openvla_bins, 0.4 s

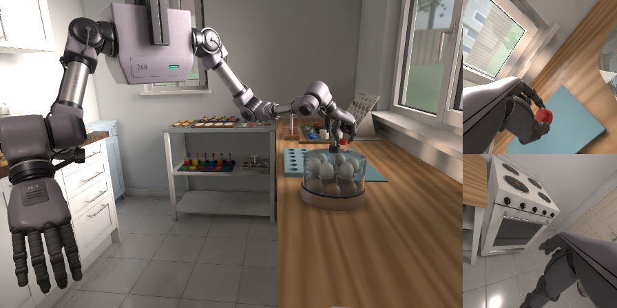R -283 176 484, 3 96 27, 60 20 -78, 96, tips 15 -12 123, 26 105 124, 5 106 125, -16 106 122, -40 102 103. L 442 -55 1130, 13 86 49, -98 4 19, 11, tips 15 -29 123, 22 -64 125, 5 -45 62, -12 -43 55, -28 -40 51. Base. Camera 1276, -4 -96 -27

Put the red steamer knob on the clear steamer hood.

128 128 128 128 128 128 255 128 128 128 128 128 128 128 128 128 128 128 128 128 128 128 96 115 64 128 135 129 1 128 128 128 128 128 128 128 128 128 128 128 128 128 128 128 128 128 128
